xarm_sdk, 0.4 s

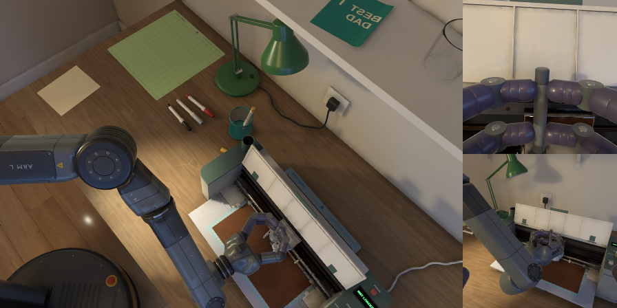R 589 -94 405, 40 89 -23, 92 -40 3, 151, tips 22 -87 176, 22 87 176, -22 87 176, -22 -87 176. L 810 269 148, 79 61 2, 61 -79 2, 6, tips 22 14 155, 22 -11 155, -22 -13 155, -22 13 155. Camera 656 2 1122, 0 44 -90, 100 5 3
right.set_servo_cartesian([589.0, -93.6, 404.8, 171.6, -76.8, 74.5])
right.set_gripper_position(850)
right.move_thumb(22.1, -87.4, 176.0)
right.move_index(22.1, 87.2, 176.1)
right.move_middle(-22.1, 87.2, 176.1)
right.move_ring(-22.1, -87.2, 176.1)
left.set_servo_cartesian([810.2, 269.5, 147.6, 48.9, -88.4, 168.5])
left.set_gripper_position(33)
left.move_thumb(22.1, 13.5, 155.4)
left.move_index(22.1, -11.5, 154.6)
left.move_middle(-22.1, -12.6, 154.9)
left.move_ring(-22.1, 12.7, 155.0)

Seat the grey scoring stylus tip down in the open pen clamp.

right.set_servo_cartesian([588.9, -93.5, 404.9, 171.5, -76.8, 74.6])
left.set_servo_cartesian([810.2, 269.5, 138.4, 49.2, -88.4, 168.1])
left.set_gripper_position(0)
left.move_thumb(22.1, 9.0, 152.1)
left.move_index(22.1, -4.5, 150.6)
left.move_middle(-22.1, -2.6, 149.7)
left.move_ring(-22.1, 2.3, 149.6)
